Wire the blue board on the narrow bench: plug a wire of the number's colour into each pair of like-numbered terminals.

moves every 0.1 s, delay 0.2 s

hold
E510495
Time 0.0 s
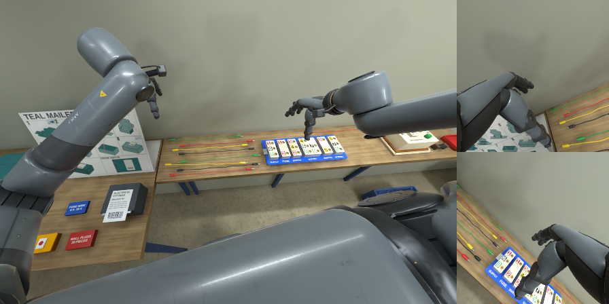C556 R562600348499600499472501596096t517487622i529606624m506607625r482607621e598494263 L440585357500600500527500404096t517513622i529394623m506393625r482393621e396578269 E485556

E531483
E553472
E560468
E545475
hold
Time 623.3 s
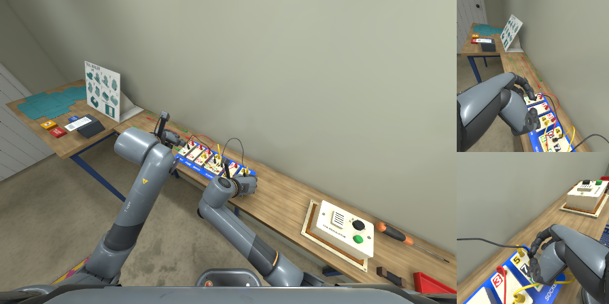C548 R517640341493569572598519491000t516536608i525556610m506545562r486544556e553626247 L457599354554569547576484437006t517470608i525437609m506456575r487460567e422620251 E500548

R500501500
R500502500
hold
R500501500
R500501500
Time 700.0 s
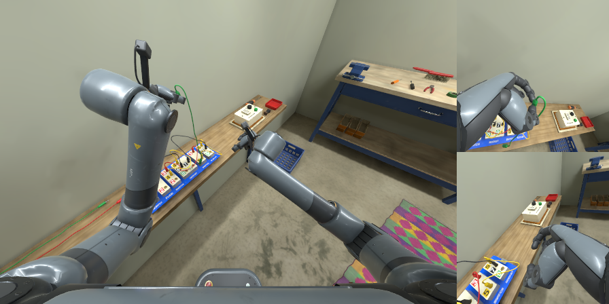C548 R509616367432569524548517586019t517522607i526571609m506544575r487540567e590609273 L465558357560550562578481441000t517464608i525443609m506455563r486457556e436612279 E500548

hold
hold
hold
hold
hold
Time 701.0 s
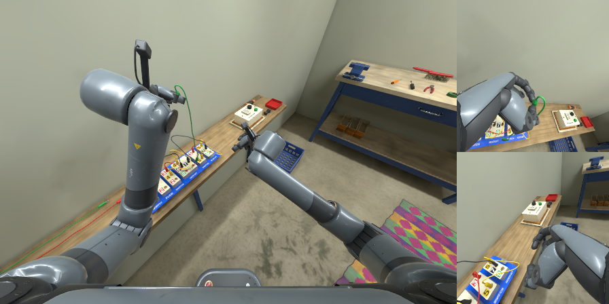C548 R509616367432569524548517586019t517522607i526571609m506544575r487540567e590609273 L465558357560550562578481441000t517464608i525443609m506455563r486457556e436612279 E500548

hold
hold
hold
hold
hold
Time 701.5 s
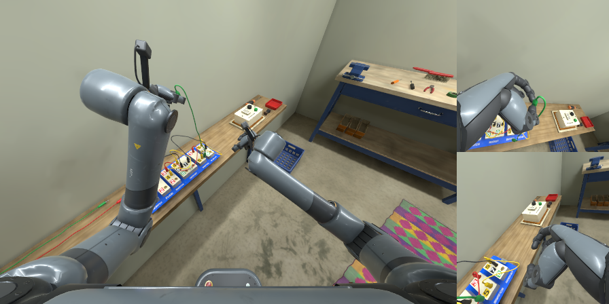C548 R509616367432569524548517586019t517522607i526571609m506544575r487540567e590609273 L465558357560550562578481441000t517464608i525443609m506455563r486457556e436612279 E500548

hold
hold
R499495495 L501496498501500499500
R498489491e504498501 L501492497502500498500
R497483486 L502488495502500498500
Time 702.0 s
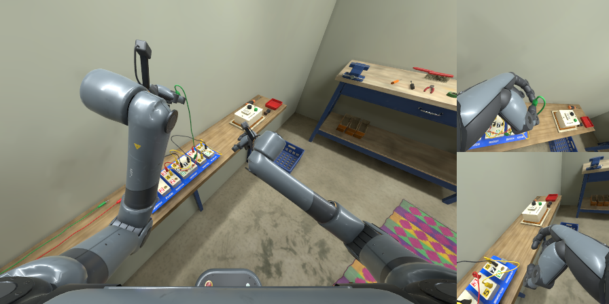C548 R509616366432569524548517586019t517522607i526571609m506544575r487540567e590609273 L465558357560550562578480441000t517464608i525443609m506455563r486457556e436612279 E500548

R496479483 L502485494503500497500
R495476481 L503481494504500497500e497493508
R494476481 L503481493504500496500e496492509
R494477481 L502482493503500496500e499493508
R495478482 L502484494503500497500e497493508
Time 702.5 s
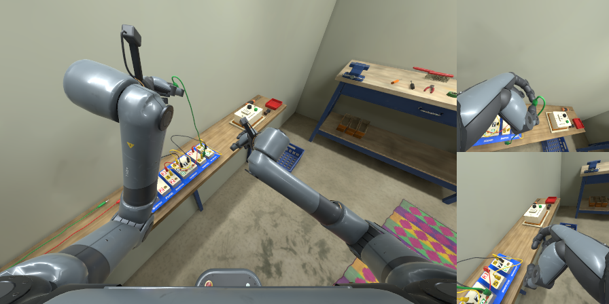C548 R507605358432569524548517586019t517522607i526571609m506544575r487540567e591609274 L466550354562544565577480440000t517464608i525443609m506455563r486457556e437610282 E500548

R497481485 L503487495503500498500e496494506
R498487489 L502490497502500498500
R498492494
hold
L500500500
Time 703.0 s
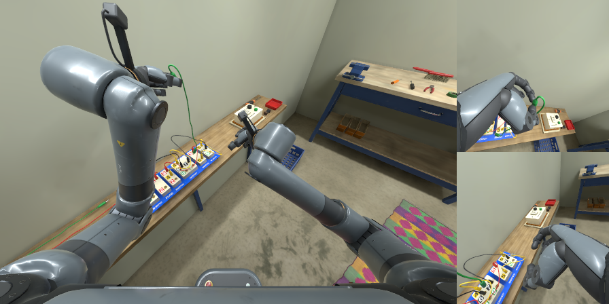C548 R505596350432569524548517586019t517522607i526571609m506544575r487540567e590608276 L467543352564537567576479439000t517464608i525443609m506455563r486457556e436607286 E500548

hold
hold
hold
B500500504
B500500513
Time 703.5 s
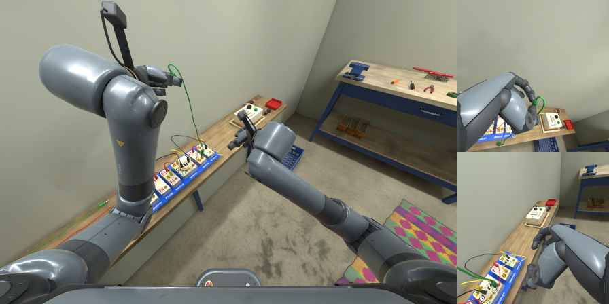C548 R505596350432569524548517586019t517522607i526571609m506544575r487540567e590608276 L467543352564537567576479439000t517464608i525443609m506455563r486457556e436607286 E500548

B500500525
L498500499 B500500536
R498500500 B500500545
B500500553
B500500560
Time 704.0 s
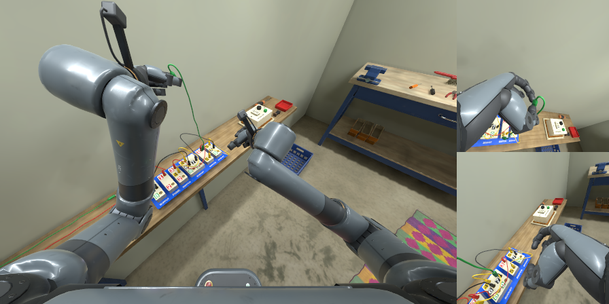C548 R505596350432569524548517586019t517522607i526571609m506544575r487540567e591608274 L467543352564537567576479439000t517464608i525443609m506455563r486457556e437607287 E500548

R499500499 L499500500 B500500567
B500500573
B500500578
B500500580
R499499500 L499499499 B500500582
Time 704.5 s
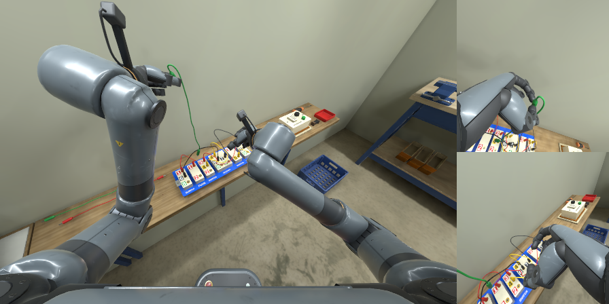C548 R505596350432569524548517586019t517522607i526571609m506544575r487540567e591608273 L467543352564537567576479439000t517464608i525443609m506455563r486457556e438607288 E500548

B500500582
B500500582
L500500499500499500500 B500500579
B500500576
B500500571
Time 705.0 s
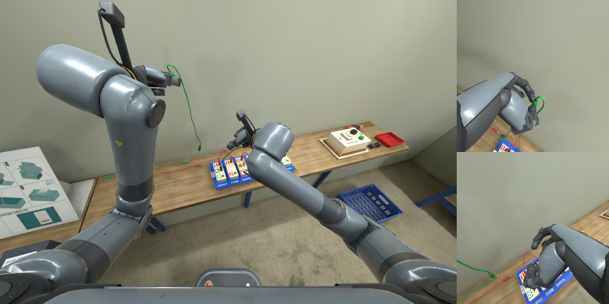C548 R504596350432569524548517586019t517522607i526571609m506544575r487540567e591608274 L466543352564537567576479439000t517464608i525443609m506455563r486457556e438607288 E500548

B500500565
R501500499 B500500557
L501500500 B500500548
L502500500 B500500539
R502500500 B500500530
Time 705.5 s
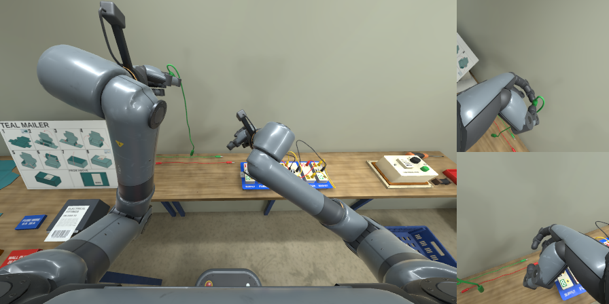C548 R505596350432570524548517586019t517522607i526571609m506544575r487540567e591608275 L466543351564537567577479439000t517464608i525443609m506455563r486457556e437607287 E500548

B500500520
L501499500 B500500509
R501500500 L502499500500501500500
hold
L501500500
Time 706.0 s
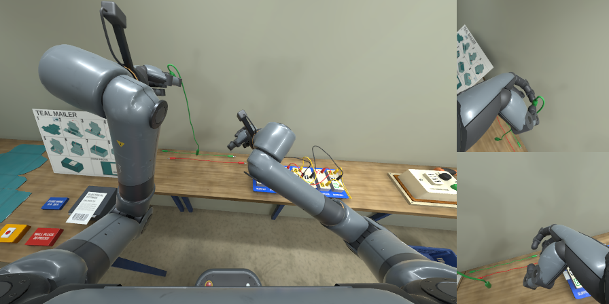C548 R505596350432570524548517586019t517522607i526571609m506544575r487540567e590608276 L467543352564537567576479439000t517464608i525443609m506455563r486457556e436607286 E500548

hold
hold
hold
B500500503
B500500514
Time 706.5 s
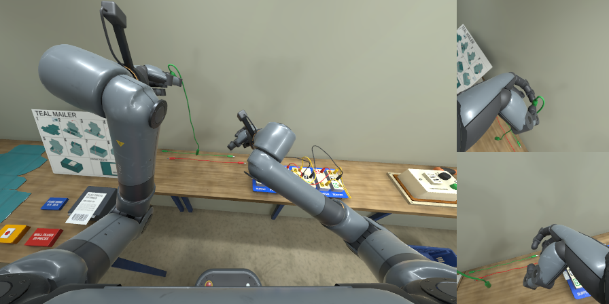C548 R505596350432569524548517586019t517522607i526571609m506544575r487540567e590608276 L467543352564537567576479439000t517464608i525443609m506455563r486457556e436607286 E500548

B500500533
R498500500 L498500499 B500500550
L496500499 B500500556
B500500550
B500500535
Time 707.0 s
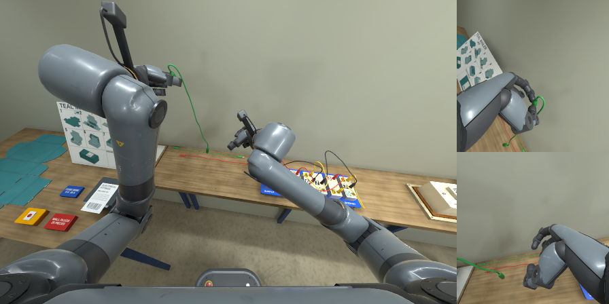C548 R505596350432569524548517586019t517522607i526571609m506544575r487540567e591608274 L467543351564538567576479439000t517464608i525443609m506455563r486457556e437607288 E500548

B500500515
R504500499 L505499500
R503500500
hold
hold
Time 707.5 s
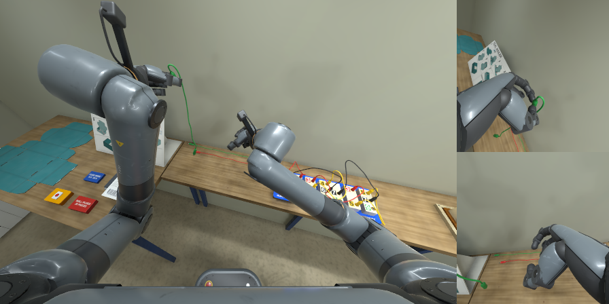C548 R505596350432569524548517586019t517522607i526571609m506544575r487540567e590608276 L467543352564537567576479438000t517464608i525443609m506455563r486457556e436607286 E500548

L498500500
hold
hold
hold
hold
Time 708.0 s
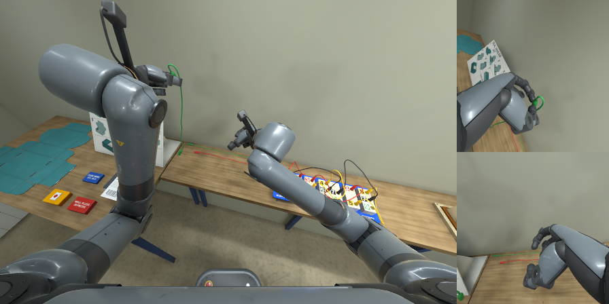C548 R505596350432569524548517586019t517522607i526571609m506544575r487540567e590608276 L467543352564537567576479439000t517464608i525443609m506455563r486457556e436607286 E500548

hold
hold
hold
hold
hold
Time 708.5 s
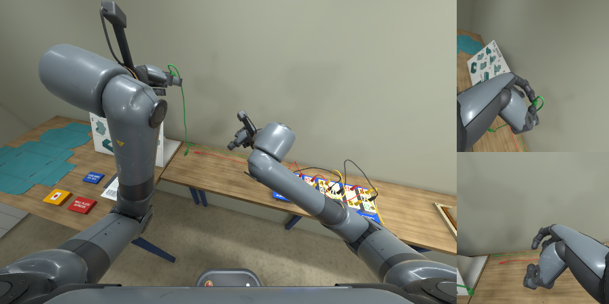C548 R505596350432569524548517586019t517522607i526571609m506544575r487540567e590608276 L467543352564537567576479439000t517464608i525443609m506455563r486457556e436607286 E500548

hold
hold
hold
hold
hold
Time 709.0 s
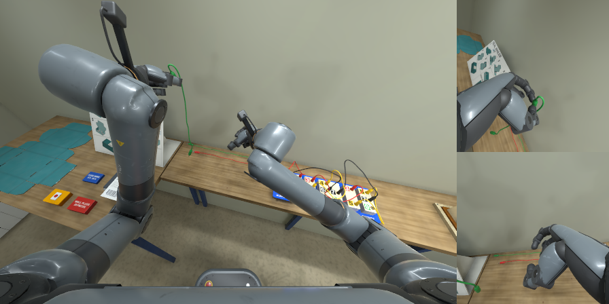C548 R505596350432569524548517586019t517522607i526571609m506544575r487540567e590608276 L467543352564537567576479439000t517464608i525443609m506455563r486457556e436607286 E500548

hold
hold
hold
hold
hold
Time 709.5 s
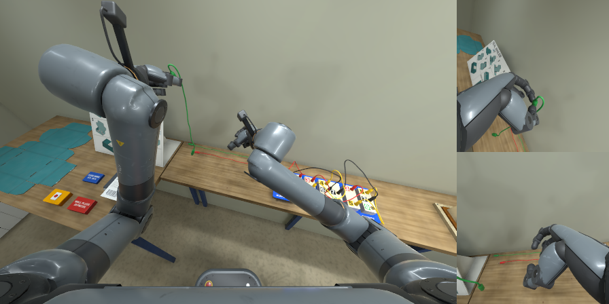C548 R505596350432569524548517586019t517522607i526571609m506544575r487540567e590608276 L467543352564537567576479439000t517464608i525443609m506455563r486457556e436607286 E500548

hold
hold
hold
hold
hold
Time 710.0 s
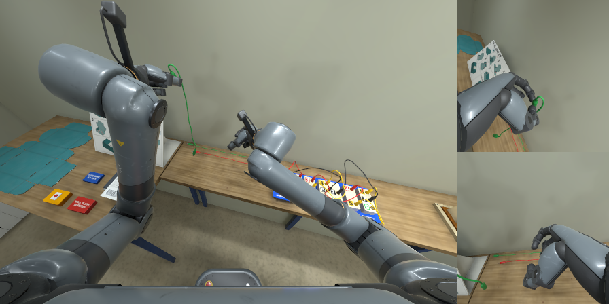C548 R505596350432569524548517586019t517522607i526571609m506544575r487540567e590608276 L467543352564537567576479439000t517464608i525443609m506455563r486457556e436607286 E500548

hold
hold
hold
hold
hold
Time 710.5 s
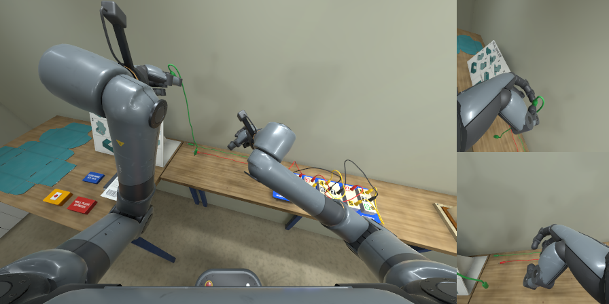C548 R505596350432569524548517586019t517522607i526571609m506544575r487540567e590608276 L467543352564537567576479439000t517464608i525443609m506455563r486457556e436607286 E500548

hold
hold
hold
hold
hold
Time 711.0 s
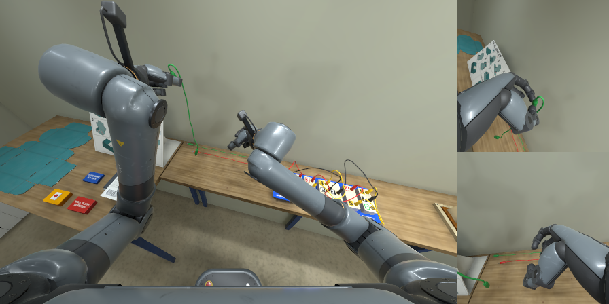C548 R505596350432569524548517586019t517522607i526571609m506544575r487540567e590608276 L467543352564537567576479439000t517464608i525443609m506455563r486457556e436607286 E500548

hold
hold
R507499497500502500500
R516499494500504500500
R526499491500507500500
R529498489500508500500
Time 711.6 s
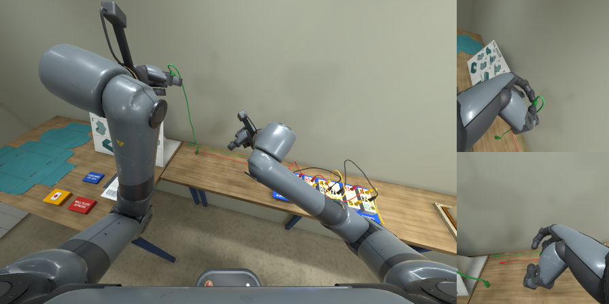C548 R506596350432569525549517586019t517522607i526571609m506544575r487540567e590608275 L467543352564537567576479439000t517464608i525443609m506455563r486457556e436607286 E500548

R519499492 Le487497500
R507500497 Le474493500
Le469491500
R499500501 Le470490499
R504499499500502500500 L501500500e475490499
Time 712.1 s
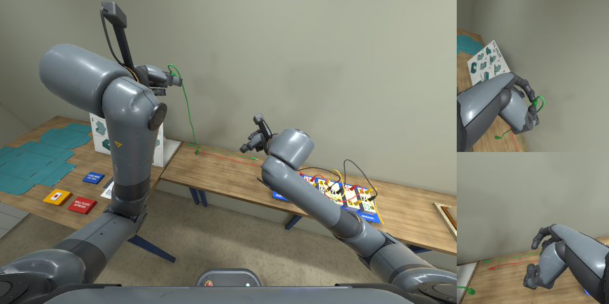C548 R516595346435569531556517581019t517522607i526571609m506544575r487540567e595609268 L467543352564538567576479439000t517464608i525443609m506455563r486457556e430605286 E500548

R519498493500505500500 L510501498e488494500
R530498488500507500500e500511476 L519502497501501499500e500498502
R530497488501507500500e463534465 L526503497
R526498490500507500500e424546461 L527504497501502499500
R524499491500508500500e404537462 L526505498501502499500
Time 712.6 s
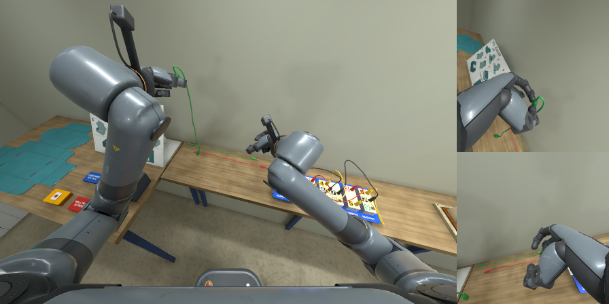C548 R523595344437569534561517577019t517522607i526571609m506544575r487540567e596611263 L471544351565537567576479438000t517464608i525443609m506455563r486457556e422602286 E500548

R523499491500508499500e395520467 L526506498501501498500
R522500491499506499500e405504476 L529506497501501499500
R514501494499504499500e442496488 L525504497501502499500
R506501498e478497496 L514502498
hold
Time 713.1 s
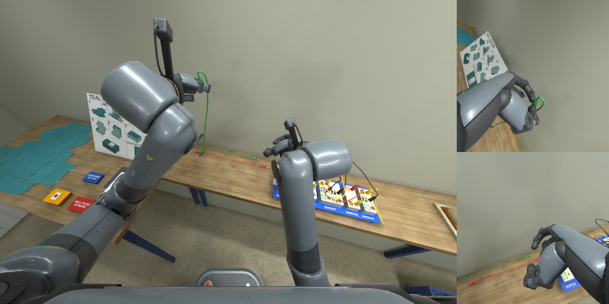C548 R538593340441569542570517569019t517522607i526571609m506544575r487540567e551626244 L486546350567534566574479436000t517464608i525443609m506455563r486457556e427601289 E500548

hold
L499500500
hold
hold
hold
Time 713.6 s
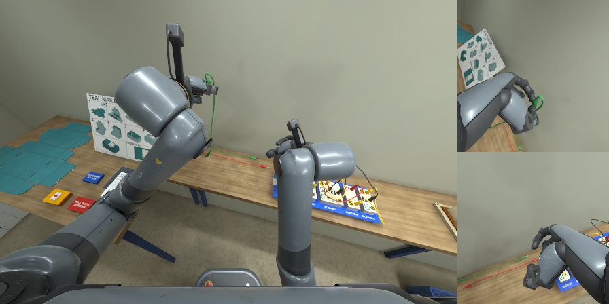C548 R539594339443570543571517568019t517522607i526571609m506544575r487540567e545625243 L489547350568533565573478435000t517464608i525443609m506455563r486457556e428601289 E500548

Le493495502
Le485489504
L499499500e481486504
L499499500500499500500e486489503
hold
